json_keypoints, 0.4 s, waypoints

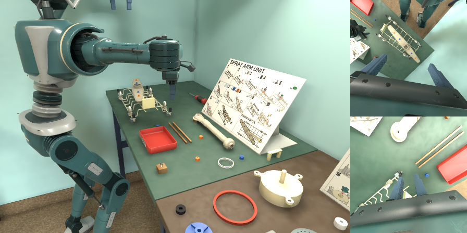R 356 -348 125, 0 0 -100, -81 -59 0, 28. L 351 -27 493, 0 2 -100, -1 100 2, 110. Base. Camera -358 -994 466, 68 60 -42, 66 -75 0
{"right": {"points": [356.2, -348.8, 245.2, 375.6, -334.1, 125.3, 336.8, -362.5, 125.1]}, "left": {"points": [351.5, -28.6, 612.8, 350.0, 38.3, 493.9, 351.7, -91.7, 491.8]}, "base": [0.0, 0.0, 0.000]}

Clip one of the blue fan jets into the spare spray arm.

{"right": {"points": [339.3, -448.0, 229.8, 358.6, -434.7, 109.7, 319.8, -463.1, 109.9]}, "left": {"points": [351.5, -28.7, 612.8, 350.1, 38.3, 494.0, 351.8, -91.6, 491.8]}, "base": [0.1, 0.0, 0.000]}
